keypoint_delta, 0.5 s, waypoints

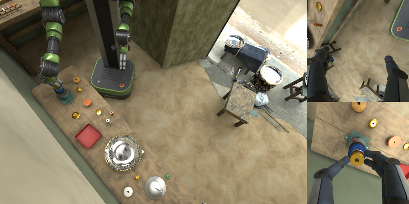R -549 1048 550, 1 100 0, 97 -1 -24, 32, tips 0 -27 145, 12 23 146, -12 22 146. L -123 1069 777, -2 90 -43, 4 43 90, 126, tips 0 75 145, 12 -74 147, -12 -74 147. Base. Camera 1226, 8 91 40, 100 -9 0

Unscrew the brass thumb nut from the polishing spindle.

R500499500520500496476501505t500529488i500477492m500477492 L500500500 B500500500
